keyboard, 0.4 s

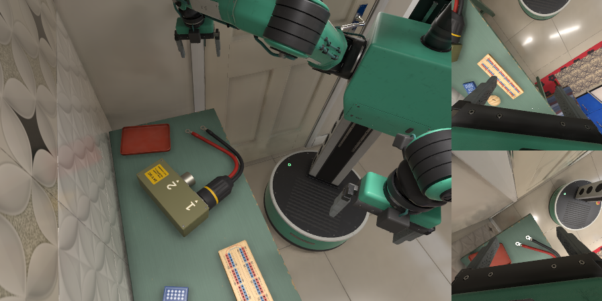R -56 550 791, 12 98 14, 99 -12 -4, 110. L 292 479 180, 0 100 0, 91 0 -42, 110. Camera 1624, 4 82 58, 100 -5 0

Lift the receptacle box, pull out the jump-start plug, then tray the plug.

R> a62 f66 s131 q18
